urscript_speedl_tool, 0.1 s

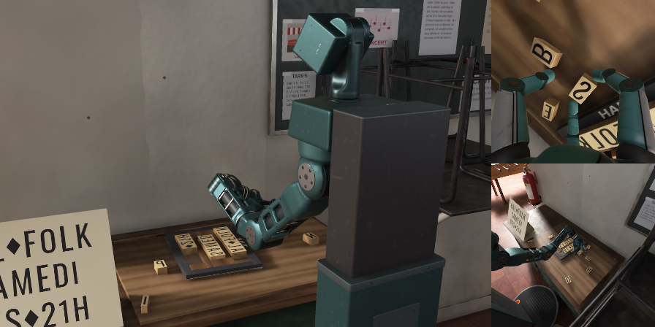R 49 719 1651, 30 93 20, -77 36 -52, 68, tips 0 -42 153, 37 21 153, -37 21 153. Base. Camera 765, 0 28 96, 100 -1 0

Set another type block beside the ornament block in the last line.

speedl(in_tool([-0.001, 0.003, 0.005, 0.00, 0.00, 0.00]), a=5)
rq_move(161)
set_thumb([0.000, -0.027, 0.000])
set_index([0.018, 0.009, 0.000])
set_middle([-0.018, 0.009, 0.000])
set_base([0.000, 0.000, 0.00])
